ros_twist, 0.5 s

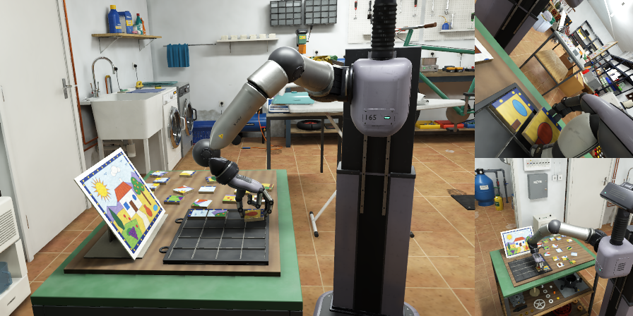R 426 -290 850, -2 10 -99, -25 96 11, 45, tips 13 9 105, 20 66 105, 6 67 105, -8 36 46. Base. Camera 1337 -6 1266, -91 -32 -27, -33 94 -4

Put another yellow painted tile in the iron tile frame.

twist: {linear: {x: -0.003, y: 0.003, z: -0.032}, angular: {x: 0.01, y: -0.04, z: 0.00}}
gripper: {position: 0.031}
thumb: {thumb_x: 0.000, thumb_y: 0.000, thumb_z: 0.000}
index: {index_x: 0.000, index_y: 0.000, index_z: 0.000}
middle: {middle_x: 0.000, middle_y: 0.000, middle_z: 0.000}
ring: {ring_x: 0.000, ring_y: 0.000, ring_z: 0.000}
cmd_vel: {linear: {x: 0.000, y: 0.000}, angular: {z: 0.000}}
